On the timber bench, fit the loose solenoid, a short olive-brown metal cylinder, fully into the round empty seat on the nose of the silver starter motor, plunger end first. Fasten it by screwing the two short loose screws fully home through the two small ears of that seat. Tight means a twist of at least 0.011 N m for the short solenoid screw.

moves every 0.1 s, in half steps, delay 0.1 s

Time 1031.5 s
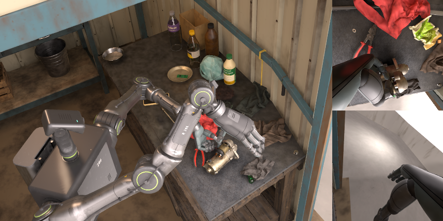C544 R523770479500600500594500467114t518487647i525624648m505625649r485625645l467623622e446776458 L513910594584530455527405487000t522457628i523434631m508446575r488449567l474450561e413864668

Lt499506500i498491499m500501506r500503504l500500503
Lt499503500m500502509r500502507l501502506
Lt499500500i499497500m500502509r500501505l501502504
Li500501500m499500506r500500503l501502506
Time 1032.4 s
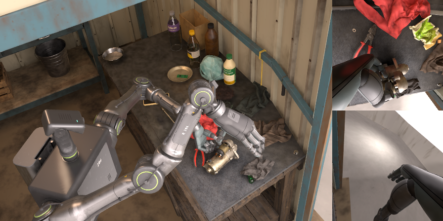C544 R523770479500600500594500467114t518487647i525624648m505625649r485625645l467623622e446776458 L513910594584530455527405487005t521461628i521427630m508449588r488451575l474454570e413863668

L472488508r500500502
L462482510
L464482509r500501502
L475486504
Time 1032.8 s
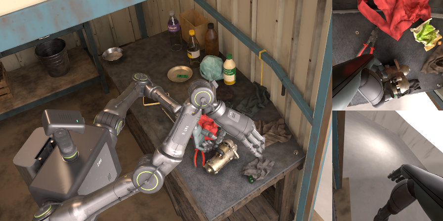C544 R523770479500600500594500467114t518487647i525624648m505625649r485625645l467623622e446776458 L509908596584530455527405487005t521461628i521427630m507448588r488452578l474454571e411854671

hold
hold
hold
hold
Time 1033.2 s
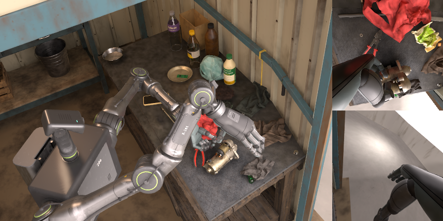C544 R523770479500600500594500467114t518487647i525624648m505625649r485625645l467623622e446776458 L507907596584530455527405487005t521461628i521427630m507448588r488453579l474454571e411851672

L496496499
R494492497 L496490499
R494482497e497480506 L496480499e500490498
R494468497e497466504 L498466500e500478498
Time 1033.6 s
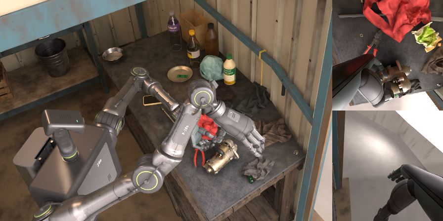C544 R523769479500600500594500467114t518487647i525624648m505625649r485625645l467623622e445775458 L507906596584530455527405487005t521461628i521427630m507448588r488453579l474454571e411849672

R494454499e499454504 L498452500e498464498
R494444499e495438507 L496440499e502448500
R496434499e488426510 L496432499e506432501
R496432497e488424510 L496432499e506432501
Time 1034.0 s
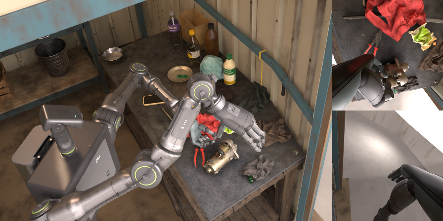C544 R523760479500600500594500467114t518487647i525624648m505625649r485625645l467623622e445767459 L507898596584530455527405487005t521461628i521427630m507448588r488453579l474454571e412840672

R494436497e493430507 L496436499e502440500
R494440497e497438506 L498440500e500450498
R496444497e499442504 L498440500e500452498
R496444497e499442504 L498440500e500452498
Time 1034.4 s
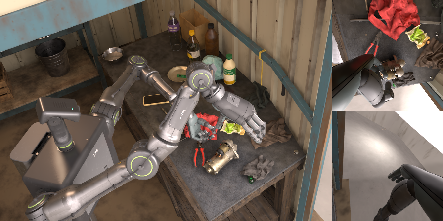C544 R523750479500600500594500467114t518487647i525624648m505625649r485625645l467623622e444756459 L507888596584530455527405487005t521461628i521427630m507448588r488453579l474454571e412830673

R494442499e497440506 L496440497e500452498
R494442499e495438505 L496440497e500450498
R494444499e497442506 L496444499e498456498
R494444497e497440506 L498442500e500452498
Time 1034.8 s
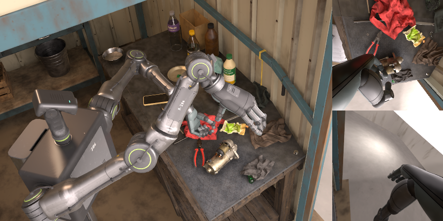C544 R523741479500600500594500467114t518487647i525624648m505625649r485625645l467623622e444747459 L507878596584530455527405487005t521461628i521427630m507448588r488453579l474454571e412820673

R494444497e497442506 L498444500e500452498
R494446497e497444506 L498444500e500454498
R494446497e499444504 L496444499e498456498
R494446497e499444504 L496442499e498454498
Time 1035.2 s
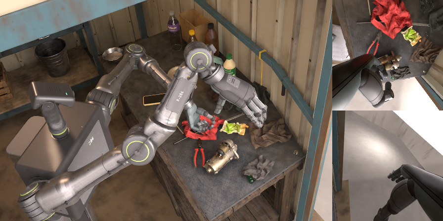C544 R524732479500600500594500467114t518487647i525624648m505625649r485625645l467623622e444738459 L507869596584530455527405487005t521461628i521427630m507448588r488453579l474454571e412811673

R494444497e499442506 L496442499e498454498
R494448499e501448504 L496446499e496464497
R494458499e506462501 L496456499e493480495
R494474499 L496470499
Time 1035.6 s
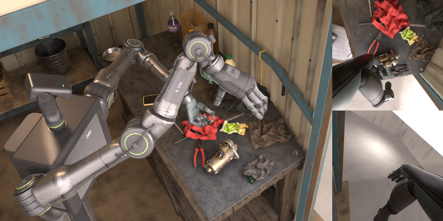C544 R523723479500600500594500467114t518487647i525624648m505625649r485625645l467623622e445730459 L507861596584530455527405487005t521461628i521427630m507448588r488453579l474454571e411804672

hold
L498494498
hold
hold
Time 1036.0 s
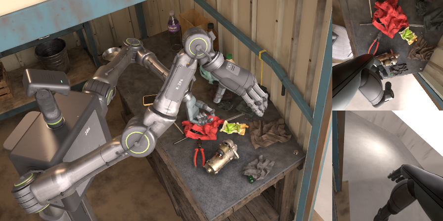C544 R524722479500600500594500467114t518487647i525624648m505625649r485625645l467623622e446729458 L507860596584530455527405487005t521461628i521427630m507448588r488453579l474454571e411803672

hold
hold
Lt500501501i500499502
Lt501507507i498490511
Lt500521518i496472519
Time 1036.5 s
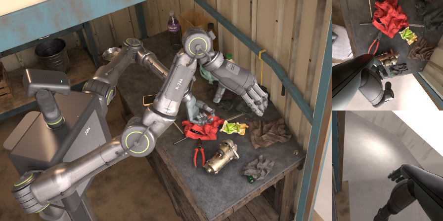C544 R523722479500600500594500467114t518487647i525624648m505625649r485625645l467623622e446729458 L507860596584530455527405487006t521461629i521426632m507448588r488453579l474454571e411804672

R494498497 Lt500539519i497460516
L496496499t498540511i499466506
Lt498530501i501478498
Lt498514498
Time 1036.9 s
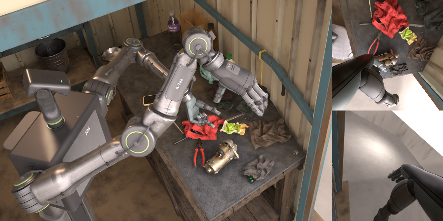C544 R523722479500600500594500467114t518487647i525624648m505625649r485625645l467623622e446729458 L507860596584530455527405487070t520503649i518383650m507448588r488453579l474454571e411803672

Lt498506499
Lt499502499
L496502499500496498500t500494501i500503501
L492516499499488496500t500490501i500506501
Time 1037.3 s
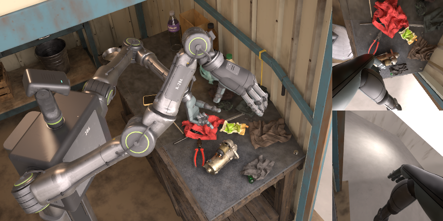C544 R523722479500600500594500467114t518487647i525624648m505625649r485625645l467623622e446729458 L507860596584530455527405487082t518512647i518376648m507448588r488453579l474454571e411804672

L488530498497480495500t500488501i500509501
L486540496497476495500t500489500i500510500
L486544496497474493500t500489500i500510500
L484546496497472493500t500489500i500510500
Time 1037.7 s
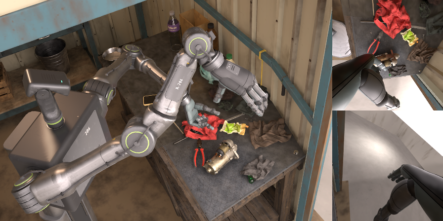C544 R523722479500600500594500467114t518487647i525624648m505625649r485625645l467623622e446729458 L506865596589527463526404491062t518497648i518388649m507448588r488453579l474454571e406820668

L484546496497470493500t500489500i500510500
L484546496497470493500t500489500i500510500
L486546496497470493500t500490500i500511500
L486546496497472493500t500491500i500511500
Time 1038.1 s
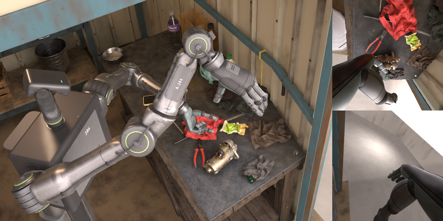C544 R523722479500600500594500467114t518487647i525624648m505625649r485625645l467623622e446729458 L504872597595523478523403497042t518484648i518401649m507448588r488453579l474454571e398841659

L486546498497472495500t500491500i500511500
L486546498495472495500t500491500i500511500
L486546496495470493500t500491500i500511500
L486546496497470493500t500490500i500511500
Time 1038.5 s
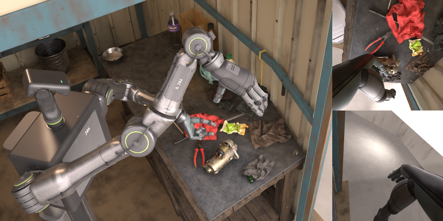C544 R523722479500600500594500467114t518487647i525624648m505625649r485625645l467623622e446729458 L503880597598520492520402503024t518473648i518415649m507448588r488453579l474454571e391856647

L487546494497472493500t500497500i500505500
L488546496497472493500t500492498i500509498m500500499r500499499l501500499
L490546497497474495500t499500500i500501500m500500501r500499500l501500500
L493546495497474495500t500497500i500503500m500500501
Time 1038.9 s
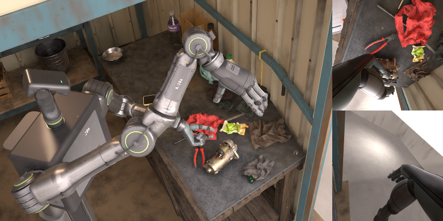C544 R523722479500600500594500467114t518487647i525624648m505625649r485625645l467623622e446729458 L501888597598516508516402508010t518464647i518425648m507448588r488452578l475454570e384869633

L495544495497478495500t500499500m500500501
L497538493499484496500t501484495i502516495m500500497r500500498l500499498
L501534494498490498500t500499500i500501500m500499500r500501500l500500501
L503528494500494498500t500495499i500505499m500500499r500500499l500500499
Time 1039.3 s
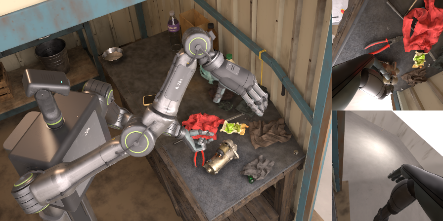C544 R523722479500600500594500467114t518487647i525624648m505625649r485625645l467623622e446729459 L501895597597514519512401511000t518457646i520433647m508448587r488452578l475453570e380875622

L505528495500494500500t499508503i498492503m500500502r500500501l500500501
L507526495t500500501i500500501m500500501
L507528493t500504501i499496501
L509526493i500498500
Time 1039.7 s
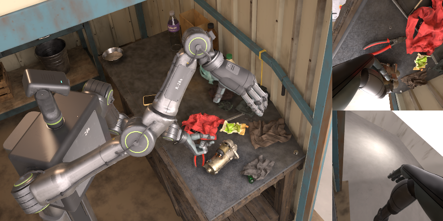C544 R523722479500600500594500467114t518487647i525624648m505625649r485625645l467623622e446729459 L502900597597514522512401511004t518460648i519429649m508448588r488452578l475453570e380878617

L509526495
L509524493
L507522495
hold
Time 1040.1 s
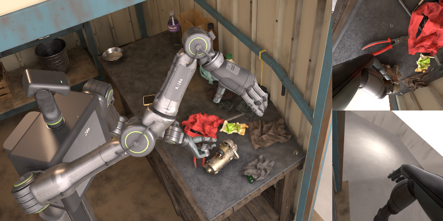C544 R523722479500600500594500467114t518487647i525624648m505625649r485625645l467623622e446729459 L504905596596514522512401511007t518462648i519427649m508448589r488452578l475453571e381879614

hold
hold
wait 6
L504500499
L510504498
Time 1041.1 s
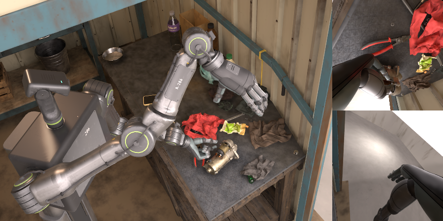C544 R523722479500600500594500467114t518487647i525624648m505625649r485625645l467623622e446729459 L505907596596514522512401511007t518462648i519427649m508448589r488452578l475453571e381879614

L517506496
L519506497498500498500
L519506497
L517504496
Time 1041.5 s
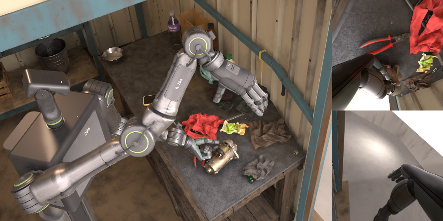C544 R524722479500600500594500467114t518487647i525624648m505625649r485625645l467623622e446729459 L508908595597514522511401512007t518462648i519427649m508448589r488452578l475453571e383880613

L510502498
L504500499
hold
hold
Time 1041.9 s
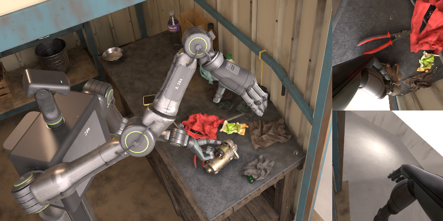C544 R523722479500600500594500467114t518487647i525624648m505625649r485625645l467623622e446729459 L510909595597514522511401512007t518462648i519427649m508448589r488452578l475453571e385880613

Lt500499500i500501500
Lt500495500i500504500
hold
Lt500496500i500504500
Lt500496500i501504500
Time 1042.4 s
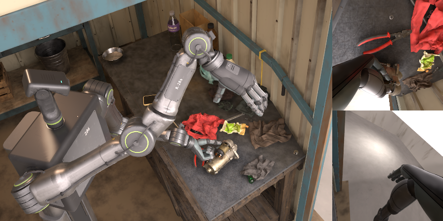C544 R523722479500600500594500467114t518487647i525624648m505625649r485625645l467623622e446729459 L510909595597514521511401512001t518458648i519430649m508448589r488452578l475453571e385880614

Li501504500
Lt500496500i501504500
Lt500499500i500501500
Lt500496498i500505498m500500497r500500498l500500499
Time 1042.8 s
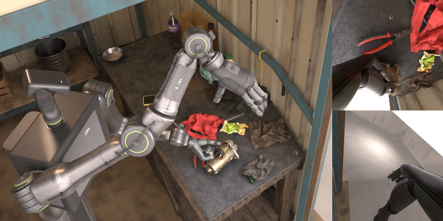C544 R523722479500600500594500467114t518487647i525624648m505625649r485625645l467623622e446729459 L510909595597514521511401512000t518456648i519433650m508448589r488452578l475453571e385880614

Lm500500496r500500496l501500497
Lt500494498i501506498
Li501504499m500500496r500500496l501499497
Lt500496499m500500496r500499497l500499497
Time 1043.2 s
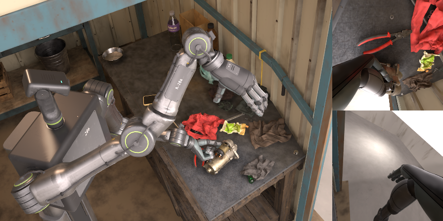C544 R523722479500600500594500467114t518487647i525624648m505625649r485625645l467623622e446729458 L510909595597514522511401512000t518455647i519434649m508448584r489452574l475453567e385880613

hold
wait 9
Lt500498499i500502499m500500502r500500501l500500501
Lt500504500i501496500m500500503r500500503l500500502
Lt500505500i500495500m500500504r500500504l500500503
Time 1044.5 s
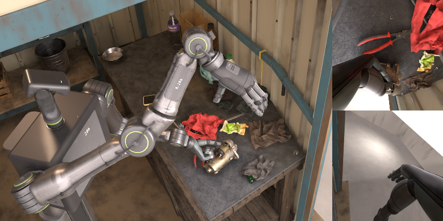C544 R523722479500600500594500467114t518487647i525624648m505625649r485625645l467623622e446729459 L510909595597513522511401512000t518455647i519433649m508448582r489451573l474452566e385880613

Lm500500503l501500503
Lt501502500i498498500m500500503r500500503
Lt502500500l500500502
Lt502499500i499501500m500499502r500500502
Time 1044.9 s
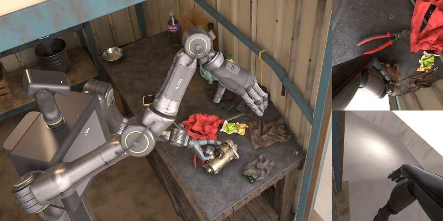C544 R523722479500600500594500467114t518487647i525624648m505625649r485625645l467623622e446729459 L510909595597514522511401512003t519459647i519429649m508448587r489452577l475452570e385880613

Lt501496500i500504500r500500502
Lt500492499i501508499m500499502l501500501
Lt500490498i501510498r500500502
Lt498493498i501508498l500500501
hold
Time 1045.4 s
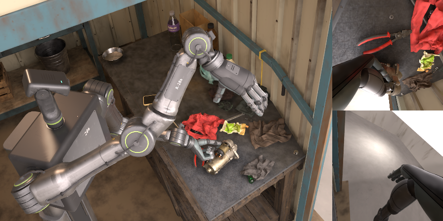C544 R523722479500600500594500467114t518487647i525624648m505625649r485625645l467623622e446729459 L510909595597514522511401512000t519454647i519433649m508447589r489452579l475452571e385880613

Lt498494499i502507498
Lt498493499i503507498m500500501l500500501
Lt498493499i504508498
Lt498492498
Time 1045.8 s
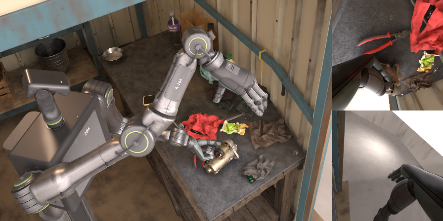C544 R523722479500600500594500467114t518487647i525624648m505625649r485625645l467623622e446729459 L510909595597514522511401512000t516454648i521434649m508447590r489452579l474452572e385880613

Lt499492498i503508498r500499501
Lt499491498i502508498
hold
Lt495498500i502500500
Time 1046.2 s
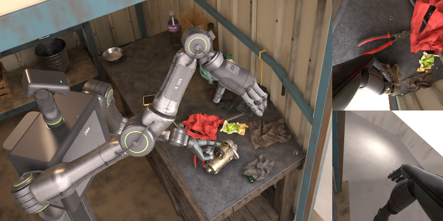C544 R523722479500600500594500467114t518487647i525624648m505625649r485625645l467623622e446729459 L509908596597514522511401512000t514452648i525438649m508447590r489452580l475452572e385880613

Lt493500499i505497500
Lt493501499i505496500
Lt496503499i501495500
L501498496t502505499i495494500
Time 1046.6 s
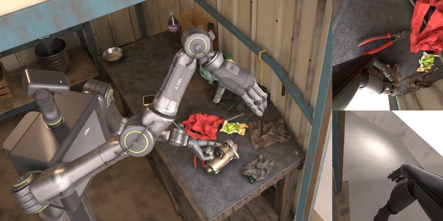C544 R523722479500600500594500467114t518487647i525624648m505625649r485625645l467623622e446729459 L509909596597513522511401512000t510453648i530436649m508447590r489452580l475452572e385880613

Lt508506500i490494501
Lt509505500i490496501
Lt507500500i494501500
Lt503494499i499506499
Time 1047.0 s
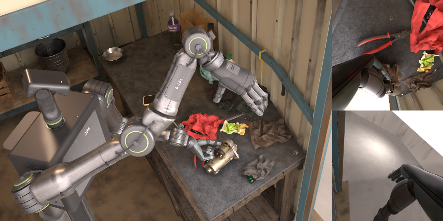C544 R523722479500600500594500467114t518487647i525624648m505625649r485625645l467623622e446729459 L509909596597514521511401512004t518459647i519429650m508447590r489452580l475452572e385880614

Lt501490498i501509498
Lt499491498i502509498
hold
Lt497494499
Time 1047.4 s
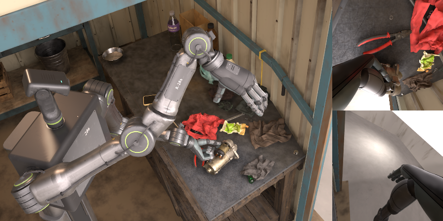C544 R523722479500600500594500467114t518487647i525624648m505625649r485625645l467623622e446729458 L509909595597514521511401512000t519454647i520435649m508447590r489452580l475452572e385880613

Li502506498r500500501
Lt497494499
Lt498493498i503507498
Li503507499
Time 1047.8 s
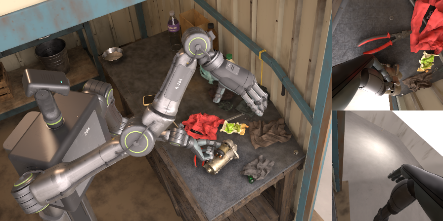C544 R523722479500600500594500467114t518487647i525624648m505625649r485625645l467623622e446729458 L509909595597514521511401512000t515452647i521436649m508447590r489452580l475452572e385880613

Lt499493499i503507499
hold
Lt496499501i502500500
Lt494501500i504497500
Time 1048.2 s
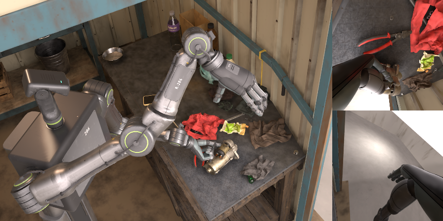C544 R523722479500600500594500467114t518487647i525624648m505625649r485625645l467623622e446729459 L509908595597514522511401512000t513450647i525440649m508447590r489452581l475452572e384880613

Lt493503500i505495500
Lt495504499i503495500
Lt500506499i498494500
Lt506507499i492494500
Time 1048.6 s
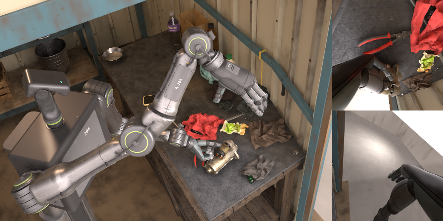C544 R523722479500600500594500467114t518487647i525624648m505625649r485625645l467623622e446729459 L509909595597514522511401512000t510453648i530435649m508447590r489452581l475452572e385880613

Lt510506500i490495500
Lt509502500i493499500
Lt505496500i497504500
Lt501492499i500508499
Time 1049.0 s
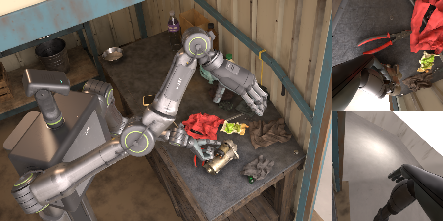C544 R523722479500600500594500467114t518487647i525624648m505625649r485625645l467623622e446729458 L509909595597514521511401512003t519459647i520430649m508447590r489452581l475452572e385880614

Lt500490499i501509499
Lt498493499i501507499
hold
Lt497495498i501505498
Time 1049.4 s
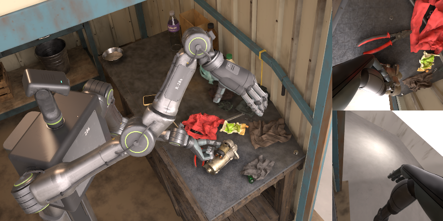C544 R523722479500600500594500467114t518487647i525624648m505625649r485625645l467623622e446729458 L509909595597514521511401512000t519453647i520436649m508447590r489452581l475452572e385880613

Lt497494498i503505498
Lt497494498i504506498
Lt497494499
Li502506499
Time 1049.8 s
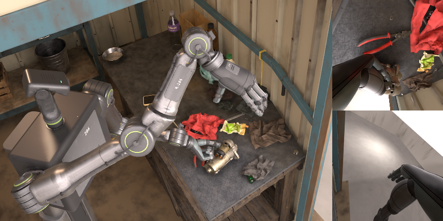C544 R523722479500600500594500467114t518487647i525624648m505625649r485625645l467623622e446729459 L509909595597514522511401512000t515450646i523438648m508447590r489452581l475452572e385880613

Lt499495500i502505499
hold
L501498496500500500500t494502501i503497501
Lt492505500i505494501
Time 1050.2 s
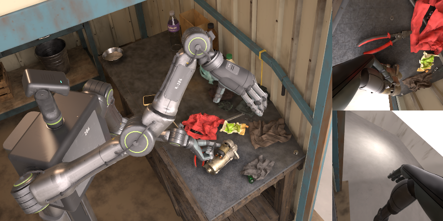C544 R523722479500600500594500467114t518487647i525624648m505625649r485625645l467623622e446729459 L509908595597514522511401512000t514448647i526442648m508447590r489452581l475452572e384880613

Lt492506500i504493501
Lt497507500i500494500
L500496498t504508500i494493500
Lt509507500i490494500
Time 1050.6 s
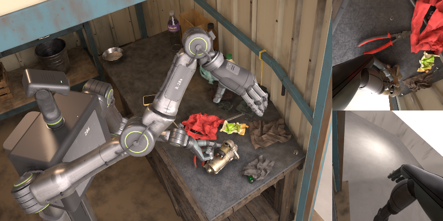C544 R523722479500600500594500467114t518487647i525624648m505625649r485625645l467623622e446729459 L509909595597514522511401512000t510454648i529434649m508447590r489452581l475452572e385880613

Lt509503499i491497500
Lt506498499i495502500
Lt502493499i499507499
Lt501491499i501510499
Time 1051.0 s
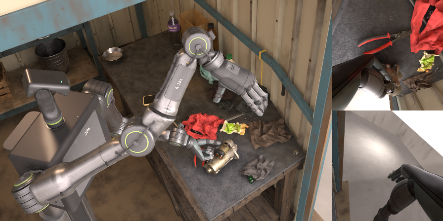C544 R523722479500600500594500467114t518487647i525624648m505625649r485625645l467623622e446729458 L509909595597514521512401512001t519457647i519431649m508447590r489452581l475452572e385880614

Lt499493499
Li501505499
Lt498495499
Lt497495499i502505498
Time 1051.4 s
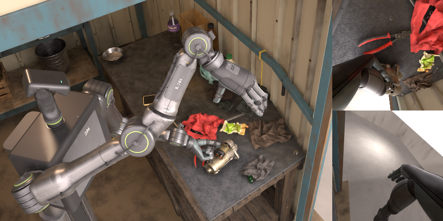C544 R523722479500600500594500467114t518487647i525624648m505625649r485625645l467623622e446729458 L509909595597514521512401512000t519452647i520437649m508447590r489452581l475452572e384880613

Lt497495499i503505498
Lt497495499i503505499
Lt498495499i503505499
Lt498495500i503505499
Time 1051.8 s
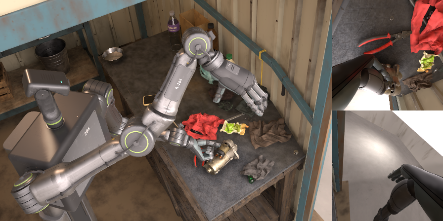C544 R523722479500600500594500467114t518487647i525624648m505625649r485625645l467623622e446729459 L509909595597514521512401512000t515449646i523438649m508447590r489452581l475452572e384880613

Li502505499
Lt496502501i503498501
Lt493504500i504495501
Lt492505500i505493501
